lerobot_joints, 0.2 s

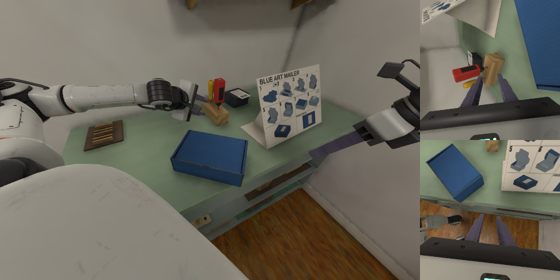R joints 90 24 -71 80 -83 86 -8, 536 -19 171, 7 42 -91, 91 -40 -12, 36. L joints 95 88 -97 125 -140 54 -26, 542 420 151, 82 14 -56, -55 -9 -83, 44. Torso joints 303. Base. Head 39 42. Camera 135 53 458, 57 46 -68, 63 -78 0
{"right_j1.pos": 89.6, "right_j2.pos": 24.1, "right_j3.pos": -71.2, "right_j4.pos": 80.4, "right_j5.pos": -83.2, "right_j6.pos": 85.6, "right_j7.pos": -7.5, "right_grip.pos": 28, "left_j1.pos": 94.9, "left_j2.pos": 88.0, "left_j3.pos": -97.3, "left_j4.pos": 125.5, "left_j5.pos": -139.6, "left_j6.pos": 54.3, "left_j7.pos": -25.8, "left_grip.pos": 34, "t1.pos": 303.3, "forward.pos": 0.0, "left.pos": 0.0, "turn_left.pos": 0.0, "pan.pos": 39.1, "tilt.pos": 42.5}

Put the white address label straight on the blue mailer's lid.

{"right_j1.pos": 89.7, "right_j2.pos": 24.1, "right_j3.pos": -71.2, "right_j4.pos": 80.4, "right_j5.pos": -83.2, "right_j6.pos": 85.6, "right_j7.pos": -7.5, "right_grip.pos": 28, "left_j1.pos": 94.9, "left_j2.pos": 88.3, "left_j3.pos": -97.3, "left_j4.pos": 125.6, "left_j5.pos": -139.6, "left_j6.pos": 54.2, "left_j7.pos": -25.8, "left_grip.pos": 34, "t1.pos": 303.3, "forward.pos": 12.6, "left.pos": -0.7, "turn_left.pos": -4.6, "pan.pos": 39.1, "tilt.pos": 42.5}
